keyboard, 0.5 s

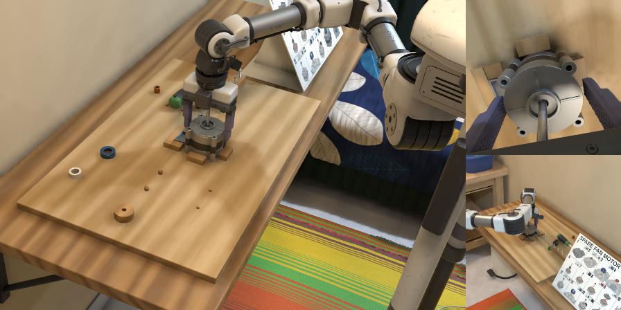R 19 819 1175, 1 100 0, 92 0 -40, 88. Base. Camera 898, 6 60 80, 100 -9 0

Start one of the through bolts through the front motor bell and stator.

> r24 z4
